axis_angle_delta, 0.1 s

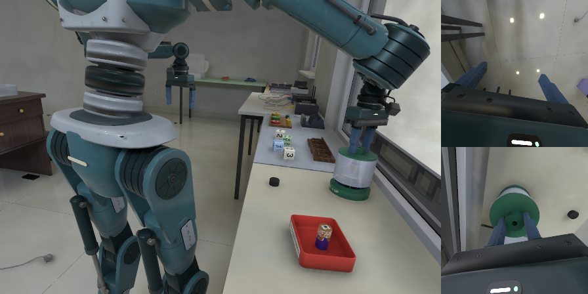R 430 -473 139, 0 0 -100, -78 63 0, 36. L 464 218 168, 0 0 -100, 0 100 0, 110. Base. Camera -394 -492 369, 82 48 -33, 52 -85 6

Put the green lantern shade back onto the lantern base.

right position: 0.0 0.0 -1.2; rotation: -0.68 -0.73 -0.09 0.1; gripper: 3.1
left position: 0.0 0.0 0.0
